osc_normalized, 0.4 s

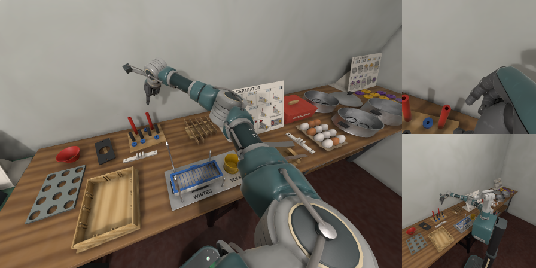R 792 -179 254, 13 31 -94, 95 -32 2, 22, tips 15 21 125, 15 72 125, 6 44 74, -10 40 66, -21 39 59. Base. Head -35 45. Camera 122 -50 625, 58 -40 -71, -57 -82 0

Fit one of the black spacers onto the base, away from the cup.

[0.004, -0.002, -0.549, 0.000, 0.000, 0.000, 0.53, 0.000, 0.000, 0.000, 0.000, 0.000, 0.000, 0.000, 0.000, 0.000, 0.000, 0.000, 0.000, 0.000, 0.000, 0.000, 0.000, 0.000, 0.000, 0.000, 0.000]
